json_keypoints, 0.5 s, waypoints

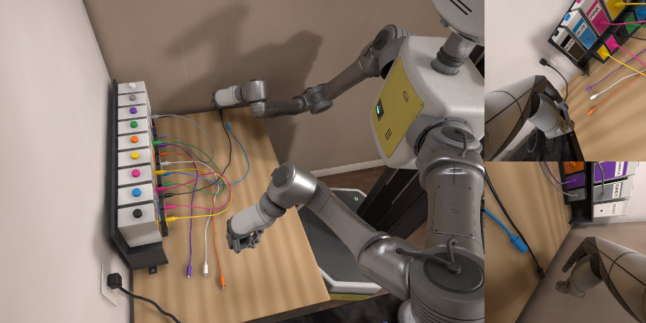R 650 -307 67, 21 -68 -70, 96 29 0, 11, tips 15 32 135, 16 70 135, 7 47 80, -11 44 71. L 538 370 196, -7 25 -97, -96 -27 0, 12, tips 15 -31 134, 16 -70 136, 6 -47 80, -11 -43 71. Base. Camera 568 691 966, -2 -61 -79, -100 -3 4
{"right": {"points": [625.2, -225.2, 151.1, 635.1, -311.7, 67.1, 664.7, -302.6, 67.0], "thumb": [15.4, 31.6, 134.7], "index": [16.4, 70.1, 135.4], "middle": [7.0, 47.4, 79.9], "ring": [-10.7, 43.7, 71.2]}, "left": {"points": [546.4, 339.6, 311.5, 523.0, 365.3, 195.6, 553.4, 373.7, 195.6], "thumb": [15.3, -30.8, 134.0], "index": [16.5, -69.7, 135.7], "middle": [6.4, -47.4, 79.9], "ring": [-10.7, -43.2, 71.3]}, "base": [0.0, 0.0, 0.000]}

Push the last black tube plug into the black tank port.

{"right": {"points": [624.2, -203.0, 76.8, 632.2, -304.1, 10.9, 662.5, -296.9, 10.8], "thumb": [15.4, 31.7, 134.5], "index": [16.2, 69.9, 135.6], "middle": [6.9, 47.5, 80.4], "ring": [-10.7, 43.5, 70.7]}, "left": {"points": [546.5, 339.9, 311.2, 523.2, 365.8, 195.3, 553.5, 374.1, 195.3], "thumb": [15.5, -30.5, 134.3], "index": [16.3, -69.5, 135.6], "middle": [6.2, -47.4, 80.0], "ring": [-10.7, -43.3, 71.2]}, "base": [0.1, 0.0, 0.000]}
